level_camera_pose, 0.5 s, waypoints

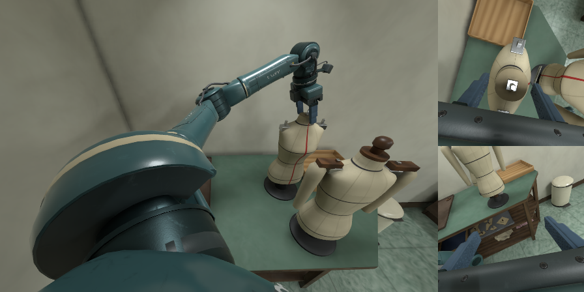R 407 399 -220, 15 42 90, 97 9 -21, 110. L 324 240 515, 37 93 4, 10 0 -100, 72. Base. Head 61 37. Camera 1374, 0 60 80, 100 0 0
R602600195515542590597509479110 L581560379537593504510500400072 B500500500 E500500

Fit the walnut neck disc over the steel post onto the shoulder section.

L566551387533594502520495402072
